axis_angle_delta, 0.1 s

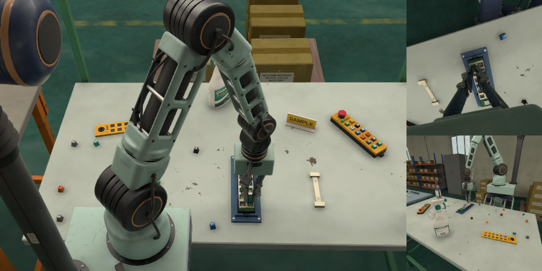R 241 -253 63, 0 1 -100, 0 100 1, 11. Base. Camera -488 -180 1085, 68 4 -73, 3 -100 -3

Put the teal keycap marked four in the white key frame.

position: 0.0 -0.1 -0.4; rotation: -0.82 0.01 0.57 0.2; gripper: 0.8
base: 0.0 0.0 0.0
